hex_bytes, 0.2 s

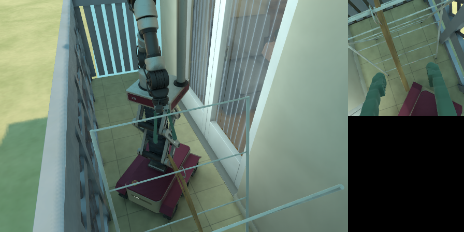R -40 705 701, 9 94 -33, -98 3 -19, 67. Camera 1807, 0 64 77, 100 0 0

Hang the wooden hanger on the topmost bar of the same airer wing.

7DC7549D781C85C732581
